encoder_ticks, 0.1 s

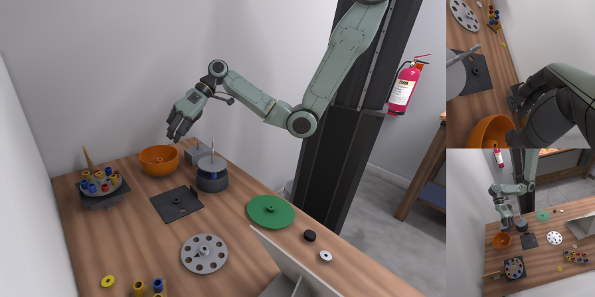R joints 77 9 109 44 -90 -87, 339 -451 1031, 22 -40 -89, 96 25 13, 46, tips 19 23 149, 30 88 150, 8 88 150, -13 48 79. Torso joints 783. Base. Camera 885 104 1401, -73 -49 -48, -57 82 3
2925,2146,3294,2553,1023,1057,46,19,23,149,30,88,150,8,88,150,-13,48,79,783,0,0,2048

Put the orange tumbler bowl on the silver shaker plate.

2920,2201,3216,2535,1014,1109,44,20,27,148,30,86,150,8,87,149,-13,48,80,783,0,0,2048
